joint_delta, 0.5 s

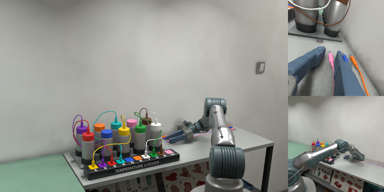R joints 47 67 60 65 86 49, 647 -336 19, 53 76 -37, 83 -55 4, 31. Torso joints 18. Base. Camera -544 979 691, 72 -66 -22, -67 -74 3

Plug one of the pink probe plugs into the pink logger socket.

R498500504504495494469 B500500500
